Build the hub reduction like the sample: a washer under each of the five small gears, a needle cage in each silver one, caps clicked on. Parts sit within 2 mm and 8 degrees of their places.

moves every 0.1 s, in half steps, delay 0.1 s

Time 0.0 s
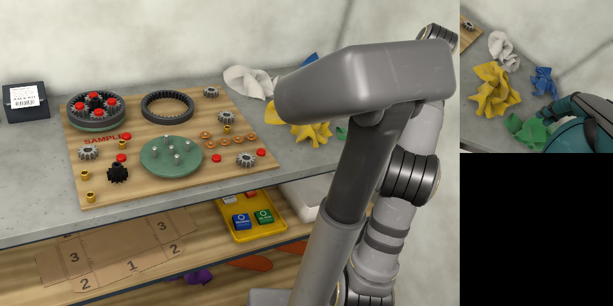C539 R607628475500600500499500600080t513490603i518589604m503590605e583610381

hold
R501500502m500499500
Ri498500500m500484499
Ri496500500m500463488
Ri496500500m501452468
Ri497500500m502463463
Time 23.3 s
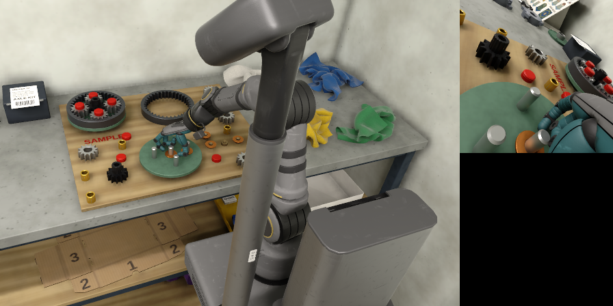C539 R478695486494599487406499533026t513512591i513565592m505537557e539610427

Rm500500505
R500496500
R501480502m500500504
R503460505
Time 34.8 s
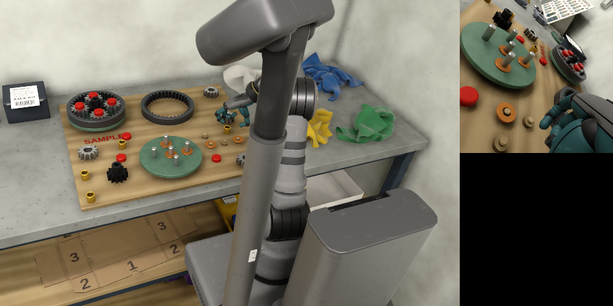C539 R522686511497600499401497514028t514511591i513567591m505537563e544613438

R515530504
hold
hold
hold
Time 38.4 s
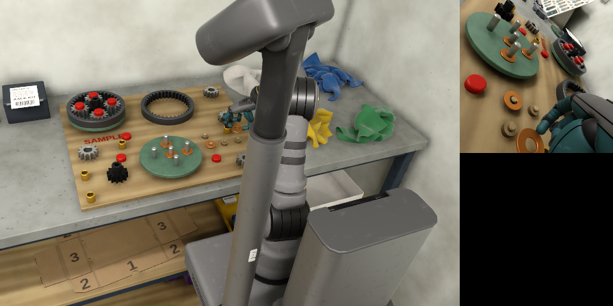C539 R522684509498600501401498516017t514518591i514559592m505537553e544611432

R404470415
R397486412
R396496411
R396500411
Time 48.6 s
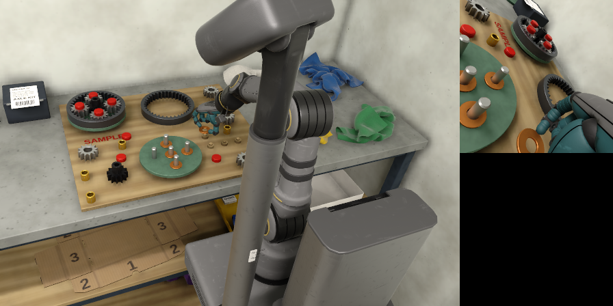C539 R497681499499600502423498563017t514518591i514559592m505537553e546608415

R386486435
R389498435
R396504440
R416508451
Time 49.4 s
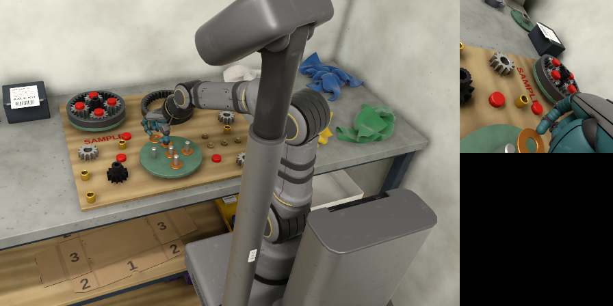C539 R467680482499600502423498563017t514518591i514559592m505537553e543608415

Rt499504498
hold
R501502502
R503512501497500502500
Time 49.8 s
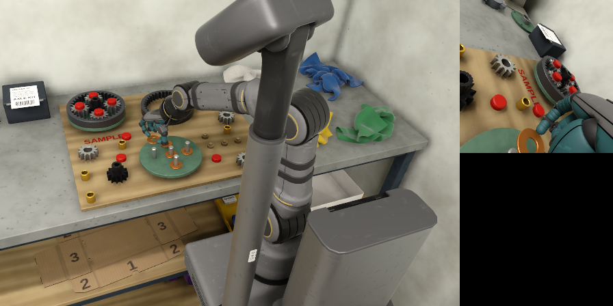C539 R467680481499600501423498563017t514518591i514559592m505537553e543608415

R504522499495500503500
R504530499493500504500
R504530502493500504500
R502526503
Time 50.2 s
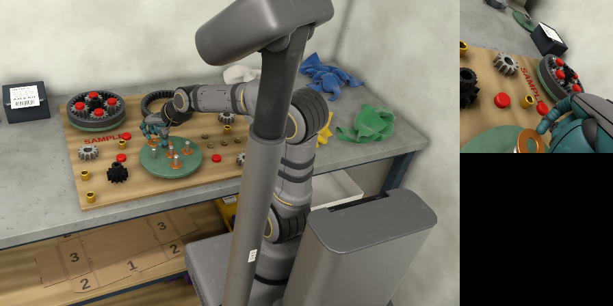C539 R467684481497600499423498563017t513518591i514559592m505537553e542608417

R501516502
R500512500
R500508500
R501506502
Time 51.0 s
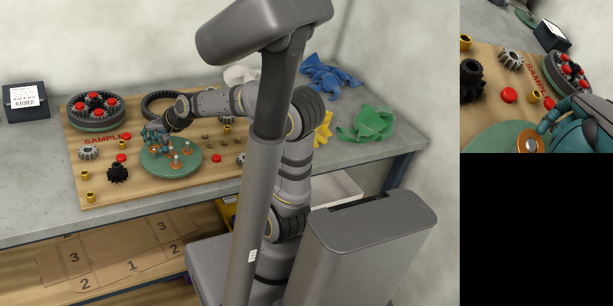C539 R467688481496600497423499563017t513518591i514559592m505537553e541608418

R501528502486500512500
R502540503485500513500
R502538503490500509500
R502526503
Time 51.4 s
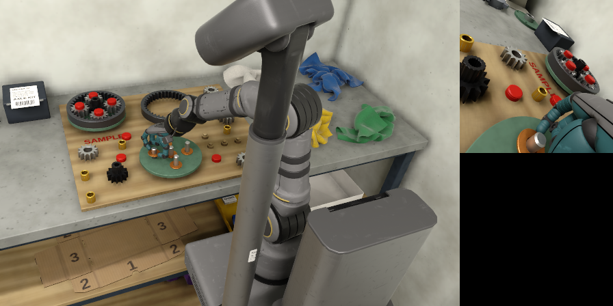C539 R467693481490599490423499563017t513518591i514559592m505537553e540609422

hold
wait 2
Rt499503498i501494498
Rt500501500i501498500
R501500502t500499500i500501500
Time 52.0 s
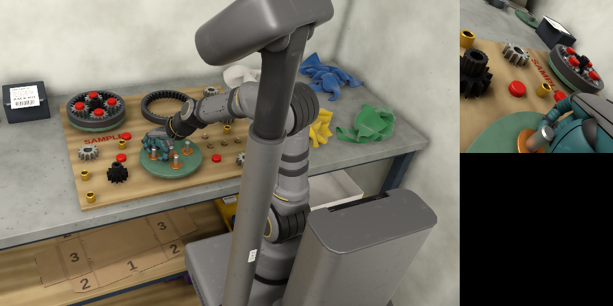C539 R467695481489599489423498563017t513518591i514559592m505537553e539609422

Rt500498500
Rt500497500i499503500
Rt499494500i499508500m500499504
Rt500496500i499507500m500499506
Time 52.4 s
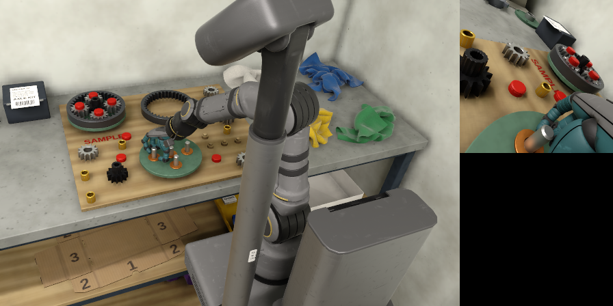C539 R467695481489599489423498564020t513516591i514561592m505537553e539609423

Rm500498506
Rm500500505
Rm500501504
R501496502m500501503
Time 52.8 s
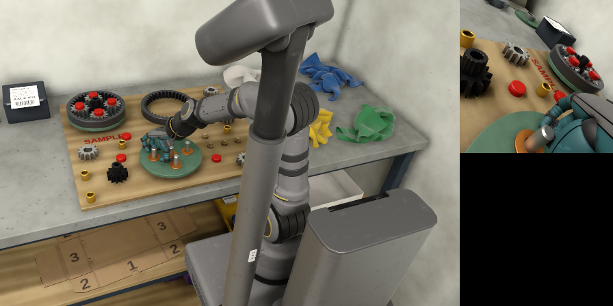C539 R467695481489599489423498563026t513512591i513567592m505536560e539609423

R500482500
R500462500
R500438500503500498500
R500422500509500492500
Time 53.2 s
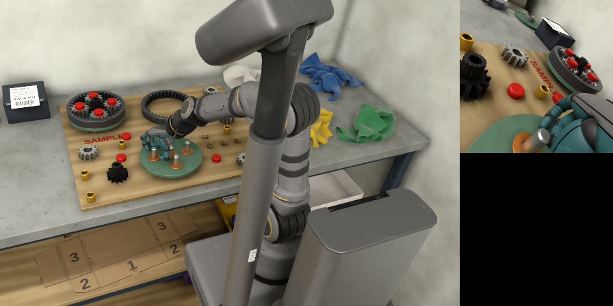C539 R467691481489599489423498563027t513512591i513567592m505537562e541609420

R499424498516500484500
R499440498518500480500
R500464500515500483500
hold
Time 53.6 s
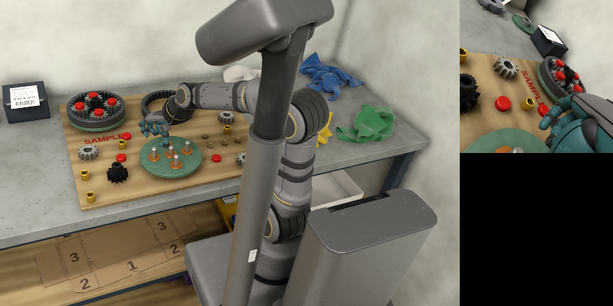C539 R467679481498600498422500563027t513512591i513567592m505537562e543608415

hold
hold
hold
Ri500501501m500500501
Rt501496506i501506508m500501510
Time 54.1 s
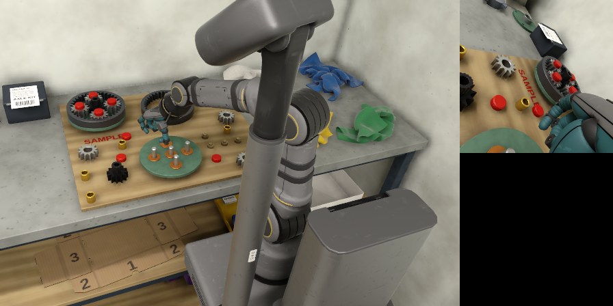C539 R467678481501600500422500563027t513512591i513567592m505537562e543608415

Rt502489512i502514513m499512530
Rt501482512i505519511m499531540
Rt499482507i506514505m500549532
Rt499487501m501539515
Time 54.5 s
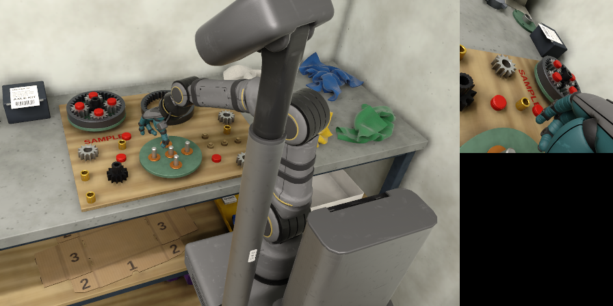C539 R467678481501600500422500563066t514496604i517587605m504563603e543608415

Rt498494500i503502500m501524502
Rm501511499
Rt499499500
hold
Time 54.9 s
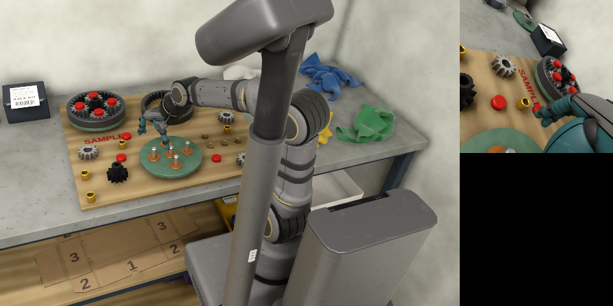C539 R467678481501600500422500563080t513490603i520587605m505589605e543608415

hold
Rm500501500
R499498503t500502500i500498500m500497500
R482498512t500507501i500492500m500492500
R461500524t500512501i500489500m500488500
R430504543t500515501m500488500
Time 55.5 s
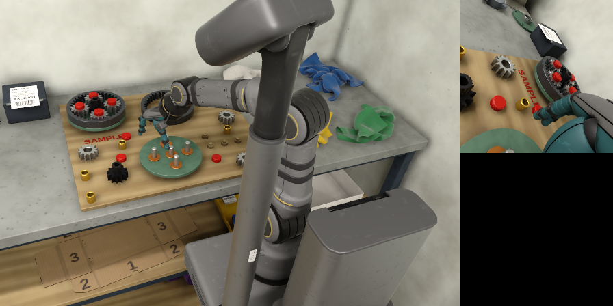C539 R465678482501600500422501563076t513494604i520581606m505584605e541608418

R407508555t500513500i500491499m500488500
R397518562t500512500i500489500m500488500
R402532559t500502500i500496500m500495500
R426546545t500506500i500497500m500498500
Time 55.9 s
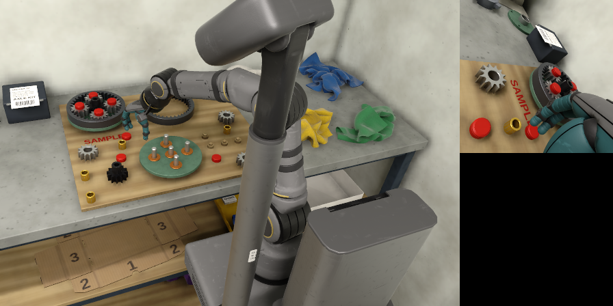C539 R450680491501600499422501563047t513509604i520569605m505569605e530613433

R454550529t500501500i500498500m500499500
R478538515t500504500i500495500m500495500
Rt500504500
Rt500503500i500499500m500499500
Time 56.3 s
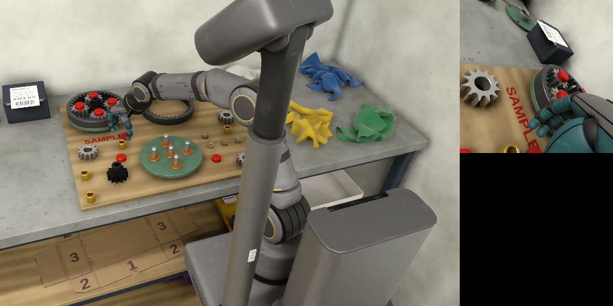C539 R442688496501600500422501563041t513512605i520566605m505566605e524617439

Rt500507499i500497499m500498499
Rt500499500i500499500m500499500
Rt500503500i500497500m500497500
Rt500499500i500500501m500499500
R503504501
R503514501t500499500i500501500m500501500
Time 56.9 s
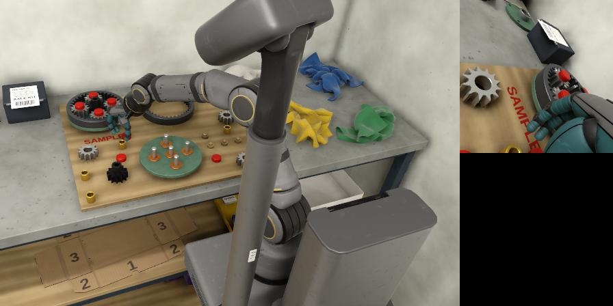C539 R441688496501600500422501563034t513516604i520563606m505563605e525617439

R503526501
R501534502
R501534502
R501528502
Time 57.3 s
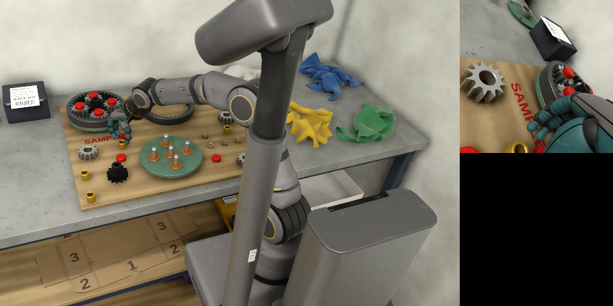C539 R442692496501600500422500563035t513515604i520563605m505564605e523618440

R503520501
hold
hold
hold
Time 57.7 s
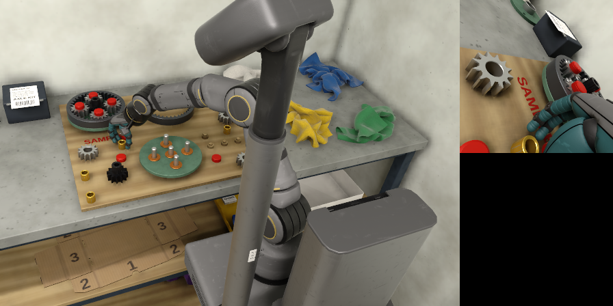C539 R442696496501600500422501563035t513515604i520563605m505564605e523618440

Rt500505500i500495500m500496500
hold
Ri500495500m500496500
Rt500504500i500495500m500496500
Rt500504500i500495500m500496500
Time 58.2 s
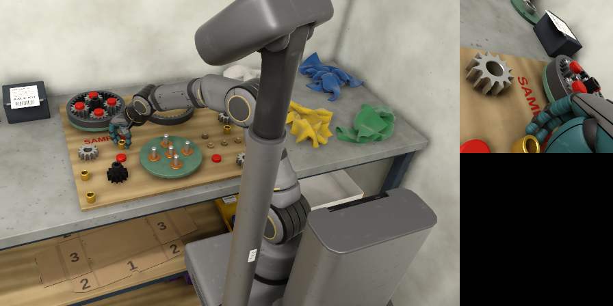C539 R442696496501600500422501563027t513520604i520559605m505560605e523618440

Rt500504500i500495500m500496500
Rt500504500i500495500m500496500
Rt500504500i500495500m500496500
Rt500499500i500499500m500496500
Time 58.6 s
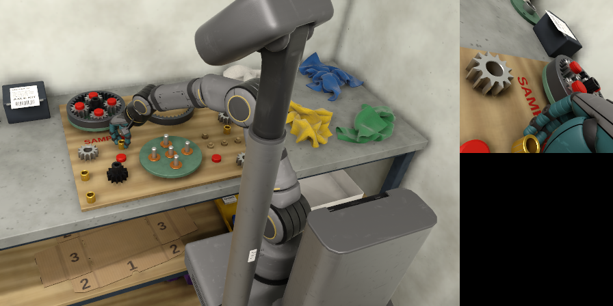C539 R442696496501600500422501563018t513523605i520554606m505555605e523618440

Ri500500499m500496500
Rm500498500
Rt501508498i499495499
Rt501514497i499493499m500498499
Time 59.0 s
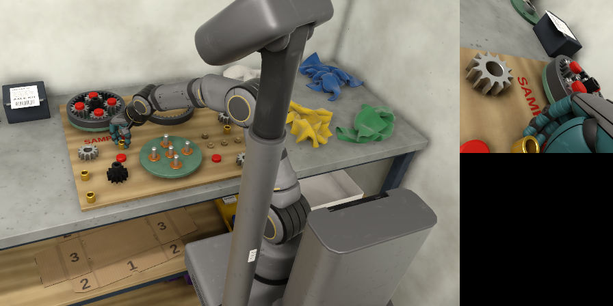C539 R442696496501600500422501563018t513521605i520553605m505552605e523618440

Rt501512497
Rt501512497i499493498m500497498
Rm500496498
Ri499492498
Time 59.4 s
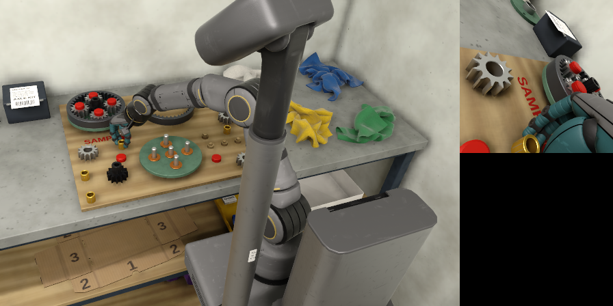C539 R442696496501600500422500563015t513524604i520552606m505552605e523618440

hold
Rt501512497
Ri498492497
R501492502500502500500m500496498
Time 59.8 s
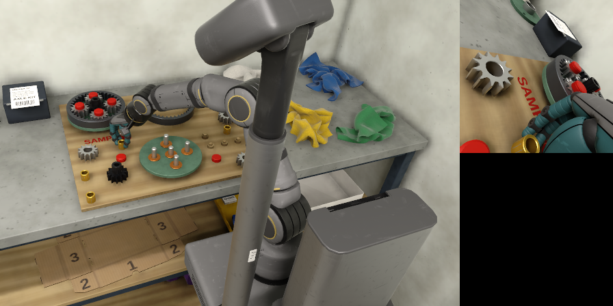C539 R442696496501600500422500563015t512524604i521552606m505552605e523618440

R501476502t502513496
R507450500501504502500
R522424497501506502500t502514496
R545412496500508500500i499491497m500495498
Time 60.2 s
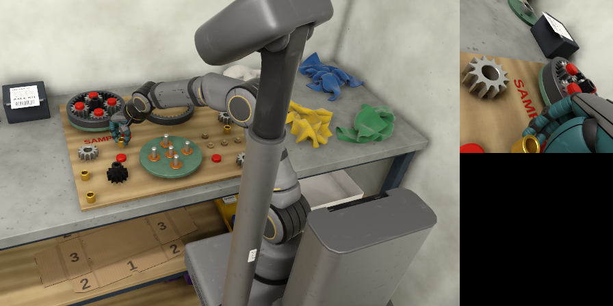C539 R442691496500600500423500564015t512525604i520552606m505552605e525616438

R572418492500510500500
R597436490498510501500t502515496
R614460486498510501500
R621480486499510498500
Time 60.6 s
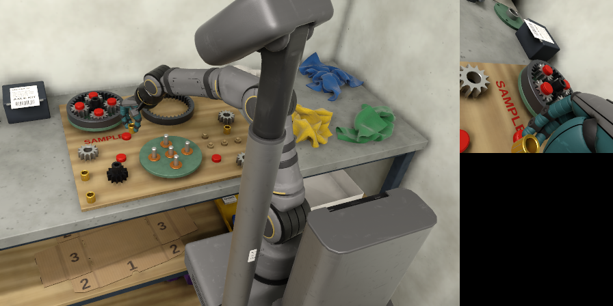C539 R455678494499600500427499569014t512525604i521552606m506552605e535610427

R624492487499510498500i498490497
R619500487499510498500
R615504488499510498500
R600508491499508498500
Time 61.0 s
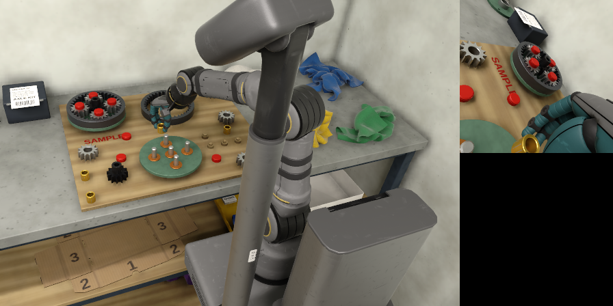C539 R476676491500600500432500573014t512525605i521552606m506552605e544608414

R578510493499508498500
R551510497
R526508499
Rt503515495m499495498
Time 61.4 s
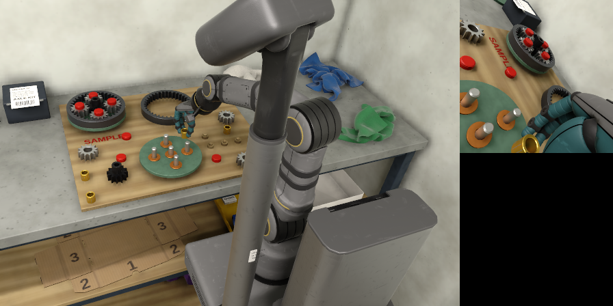C539 R488678490500600500435500576014t512525605i521552606m506552605e547608408

hold
hold
R503510501498500504500
R506520501496500508500
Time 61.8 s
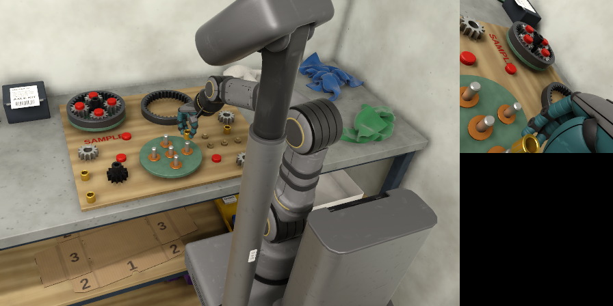C539 R489678490500600500435500576014t513525604i521552606m505552605e548608408

R506524501494500509500
R504522502t503514496i497489496
R501518502
R501518502498500501500
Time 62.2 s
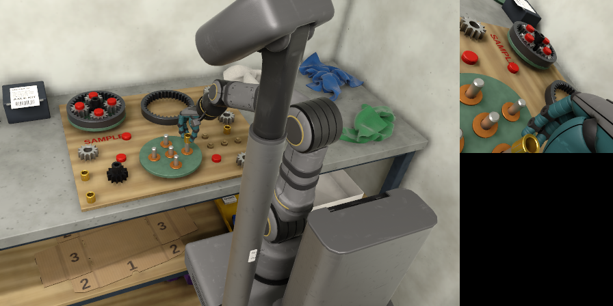C539 R489682490496600497435500576014t513525604i521552606m505552604e548608410

R501522502
R501528502
R501532502
R501530502
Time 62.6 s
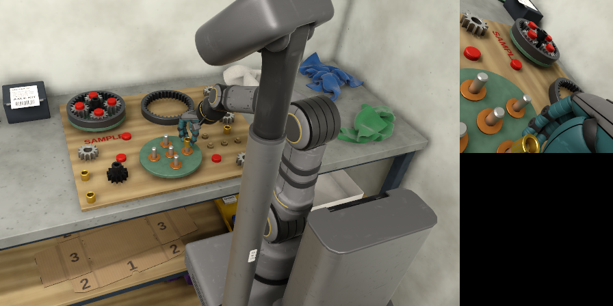C539 R489686490496600496435500576014t513525604i521552606m505552604e547608412

R503520501
hold
hold
hold
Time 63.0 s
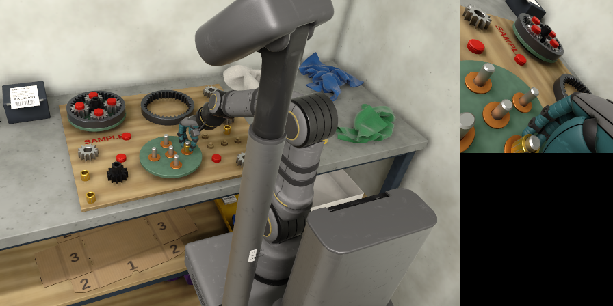C539 R489689490496600497435500576014t514525604i521552606m505552604e546608413

Rt501511497i498491497m500497499
Rt500504499i499497499m500499500
Rt500499500i500501500m500501500
R501500502t500498500i500501500m500501500
Rt500498500i500501500m500502500
Rt500498500i500502500m500502500
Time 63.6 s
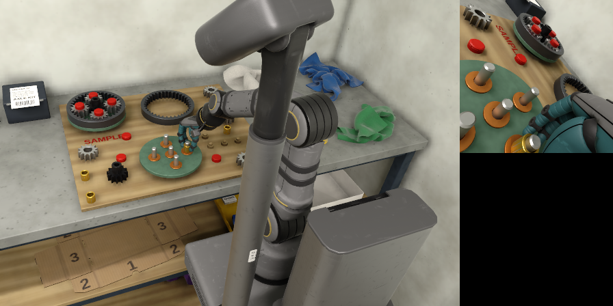C539 R490689490496600497435500576018t513523605i521554606m505553605e546608413

Rt500495500i500507499m500506500
Ri499507499m500506500
Ri499505499
hold
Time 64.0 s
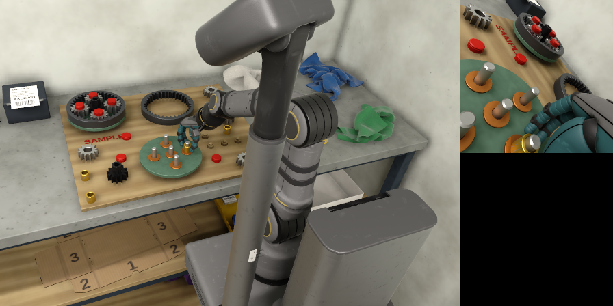C539 R490689490496600497435500576028t513519605i520560605m505559605e546608413

R500496500
R500480500t499500500i500499500
R504462507t499497500i500502500m500503500
R526456531
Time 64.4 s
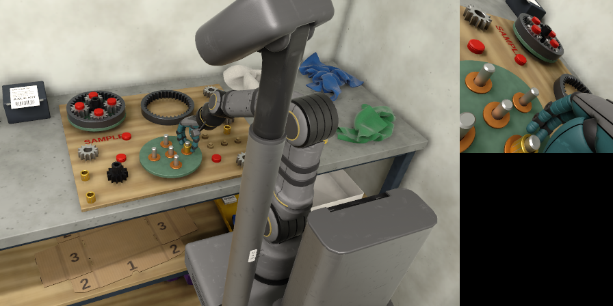C539 R489688490496600497435500576030t513518605i520561605m505560605e547608412

R550462560502500499500t500497500
R571476584m500502500
R579488596502500496500
R583498598502500496500
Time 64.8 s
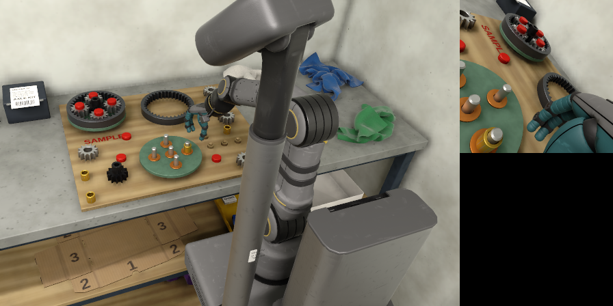C539 R498682500496600497435500576035t513515605i520563605m505563605e546608416

R582504597504500495500
R579512592
R570520583502502496500
R552530564502502496500
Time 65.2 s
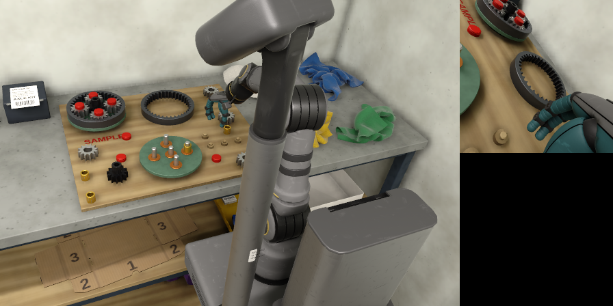C539 R512683516499600499435500576036t513515605i520563605m505564605e543610428

R535534541
R516526520503500498500
hold
hold
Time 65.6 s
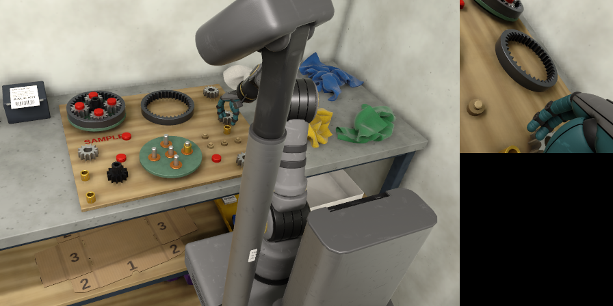C539 R518688523500600500435501576036t513515605i520563605m505564605e543611433

R500500500
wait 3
R500500500
hold
hold
R500510500
R500522500
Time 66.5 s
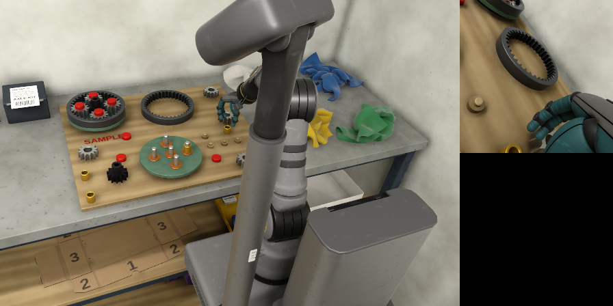C539 R518688523501600500435500576036t513515605i520563605m505564605e543611433

R500532500
R500536500
R500532500
R500526500
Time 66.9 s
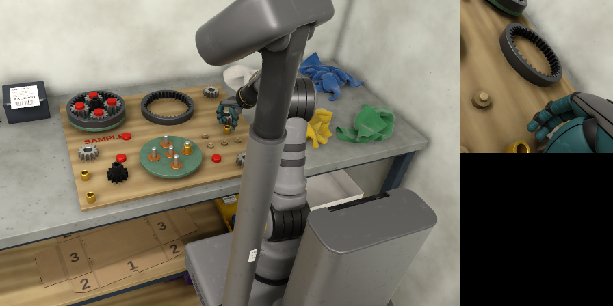C539 R518693523501600500435500576036t513515605i520563605m505564605e542612435

R501514502
hold
hold
Rt500503500i500498500m500498500
